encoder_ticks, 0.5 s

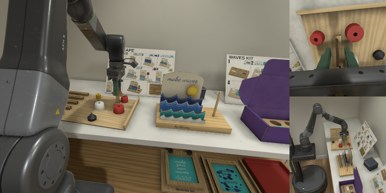R joints -4 36 84 0 60 -82, 563 -31 90, 0 0 -100, -100 7 0, 32. Torso joints 442. Base. Camera -99 -218 377, 91 7 -41, 10 -99 5
2004,2460,3005,2048,2728,1114,32,442,0,0,2048

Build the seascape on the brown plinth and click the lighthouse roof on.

2004,2460,3005,2048,2728,1114,0,442,0,0,2048
